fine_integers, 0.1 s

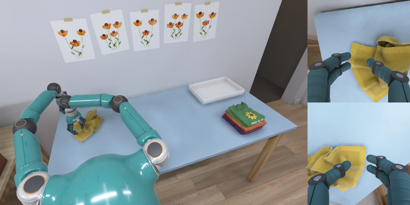R 538 156 106, 8 7 -99, -62 78 0, 31, tips 0 -25 145, 12 24 147, -12 24 147. L 735 214 123, 23 -6 -97, -19 -98 1, 31, tips 0 25 146, 12 -23 146, -12 -23 147. Base. Camera -313 -127 843, 77 -21 -60, -30 -95 -6
53780,15550,10635,-10061,28709,525,3122,0,-2476,14548,1152,2357,14667,-1151,2357,14669,73522,21447,12305,30718,-2971,3726,3090,0,2456,14572,1151,-2344,14648,-1152,-2342,14669,0,0,0

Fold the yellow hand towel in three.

54569,17063,7835,-9883,28724,544,3089,0,-2433,14544,1151,2343,14659,-1151,2342,14661,74333,21431,9506,30691,-3325,3820,3082,0,2415,14568,1151,-2356,14642,-1152,-2353,14664,-4,1,0
